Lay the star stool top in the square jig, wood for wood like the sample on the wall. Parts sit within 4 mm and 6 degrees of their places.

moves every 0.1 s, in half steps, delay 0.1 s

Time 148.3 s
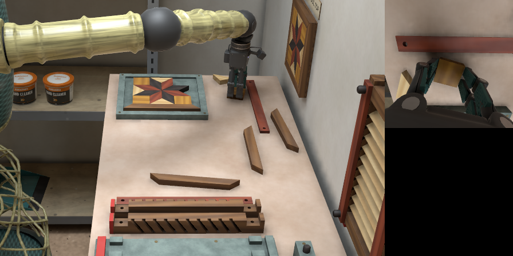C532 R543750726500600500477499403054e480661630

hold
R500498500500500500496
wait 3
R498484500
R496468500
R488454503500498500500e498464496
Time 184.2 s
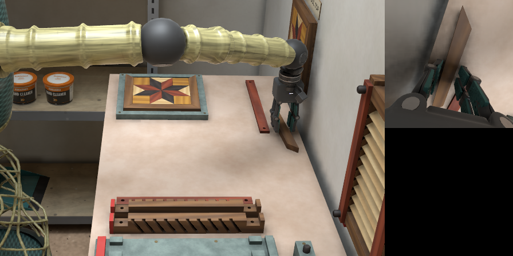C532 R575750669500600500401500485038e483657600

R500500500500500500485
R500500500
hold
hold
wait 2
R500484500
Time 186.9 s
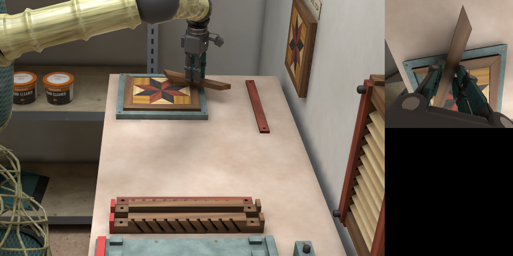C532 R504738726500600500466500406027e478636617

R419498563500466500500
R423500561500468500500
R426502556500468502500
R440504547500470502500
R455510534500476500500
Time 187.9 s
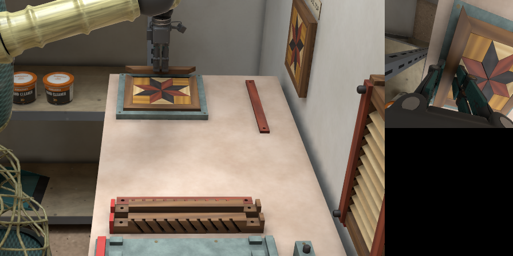C532 R479740745500600499505499400027e476638634

hold
R500510500
R500518500
R502520500502502500500
R502516496
R500510494
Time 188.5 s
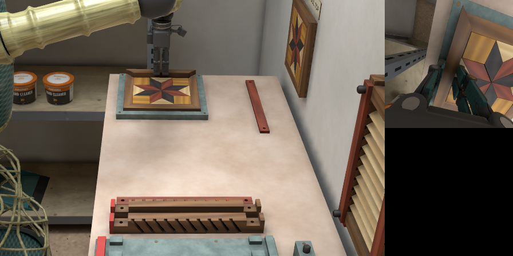C532 R479743745500600500504500400027e476640634

R500506496
R500504498
R500504500
R498504500
hold
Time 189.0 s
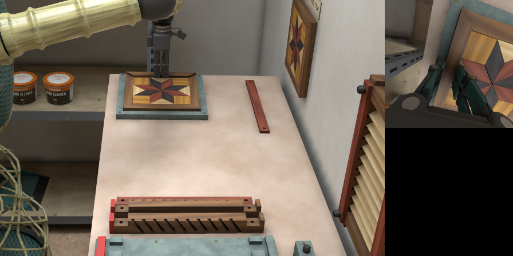C532 R479745744500600500504500400027e476642633

R500502500
hold
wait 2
R500500500500500500517
hold
hold
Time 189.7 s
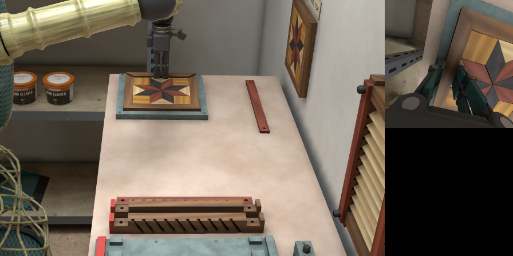C532 R479746744500600500504500400034e476642633

hold
hold
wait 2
R498490500500500500540
R498478498500500500540
R493462487500500500540
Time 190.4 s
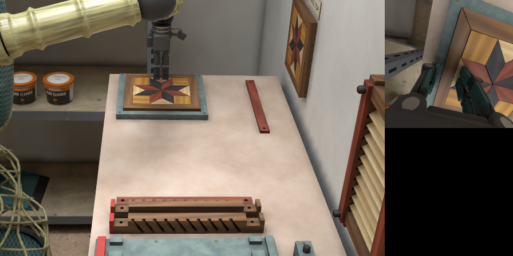C532 R479744744500600500504500400052e476640633

R486452471500500500540
R478444450500500500522
R470442432
R465442423e494442426
R463442421
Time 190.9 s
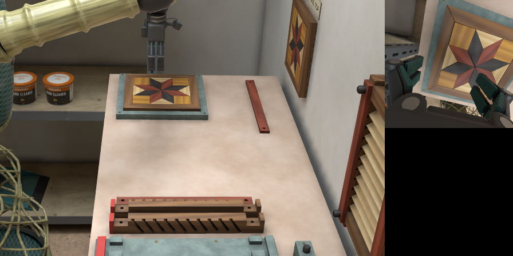C532 R473730732500600501504500400108e476627617

R461442419
R461444419
R468452428
R473462442
R481474461
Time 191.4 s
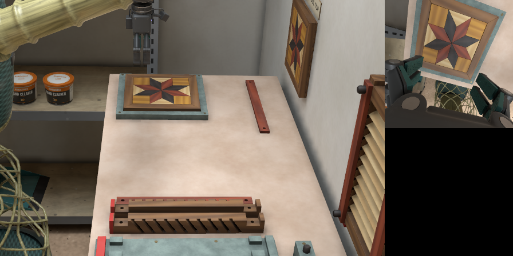C532 R464715711501600501504501400108e472616597

R490486477
R495494490
hold
hold
hold
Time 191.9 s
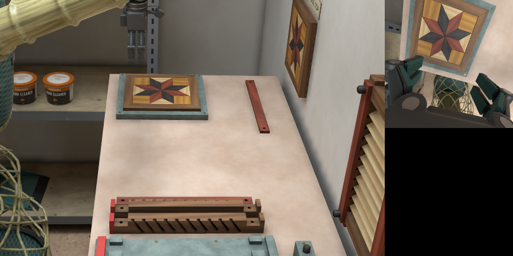C532 R462712707500600500504500400108e471614594

hold
hold
hold
hold
hold
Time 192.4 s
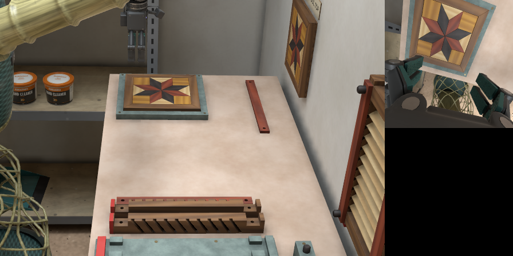C532 R462712707500600500504500400108e471614594

hold
hold
hold
hold
hold
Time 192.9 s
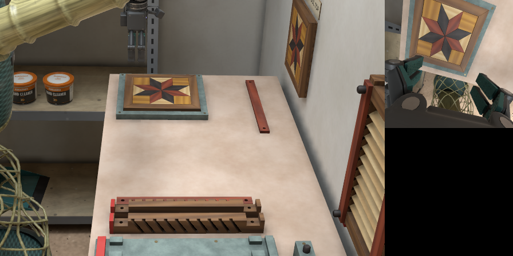C532 R462712707500600500504500400108e471614594

done
